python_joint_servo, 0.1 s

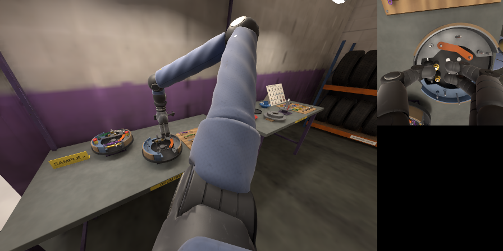R joints 14 128 -35 114 -59 26 -21, 417 -769 128, 0 0 -100, -59 81 0, 17, tips 0 -21 159, 15 19 160, -15 19 160. Torso joints 600. Base. Head -76 27. Camera 74 -98 577, 22 -86 -46, -97 -24 0
arm.servo_j([0.247, 2.229, -0.608, 1.996, -1.036, 0.449, -0.360])
arm.gripper.move(0.017)
arm.move_thumb(0.000, -0.021, 0.159)
arm.move_index(0.015, 0.019, 0.160)
arm.move_middle(-0.015, 0.019, 0.160)
torso.move(0.600)
base.move(0.000, 0.000, 0.000)
head.move(-1.324, 0.468)

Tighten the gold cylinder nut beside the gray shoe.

arm.servo_j([0.241, 2.197, -0.602, 1.978, -1.042, 0.430, -0.260])
arm.move_thumb(0.000, -0.020, 0.158)
